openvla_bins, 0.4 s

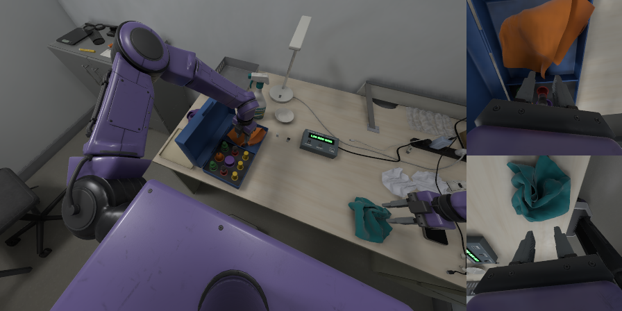R 532 195 525, -24 42 88, -16 87 -46, 40. L 47 -86 742, 0 47 88, 74 59 -32, 36. Base. Head 25 62. Camera 697, 0 -47 -88

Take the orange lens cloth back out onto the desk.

128 128 128 128 128 128 108 127 132 133 128 121 115 99 128 128 128 128 128
